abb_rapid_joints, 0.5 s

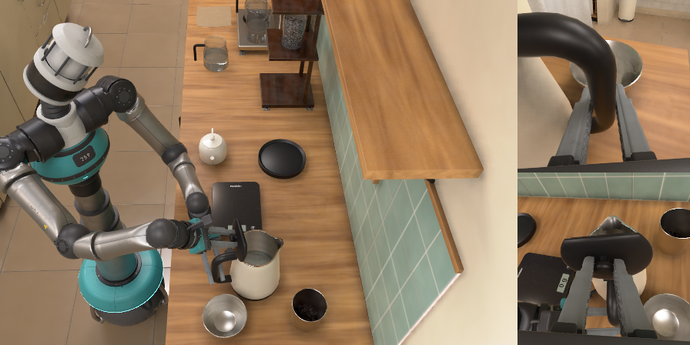R joints 69 4 -37 65 -114 76 -8, 572 108 279, 29 71 -64, 80 -55 -24, 23. L joints 22 20 -26 98 -151 49 4, 559 59 94, 76 -42 -50, -44 -89 8, 23. Torso joints 351. Camera 1018 -351 1386, -39 48 -79, 74 67 4
T_ROB_R: MoveAbsJ [68.6,4.3,-37.3,65.4,-113.5,75.9,-8.4], vmax, fine, tool0;
T_ROB_R: g_MoveTo 22.7;
T_ROB_L: MoveAbsJ [22.2,19.9,-25.6,97.8,-151.1,48.7,4.2], vmax, fine, tool0;
T_ROB_L: g_MoveTo 23.0;
Set_torso [350.7];

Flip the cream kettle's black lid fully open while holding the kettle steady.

T_ROB_R: MoveAbsJ [68.4,4.4,-37.3,65.7,-113.6,76.0,-8.2], vmax, fine, tool0;
T_ROB_R: g_MoveTo 39.7;
T_ROB_L: MoveAbsJ [22.3,19.9,-25.6,97.7,-151.0,48.7,4.1], vmax, fine, tool0;
T_ROB_L: g_MoveTo 43.0;
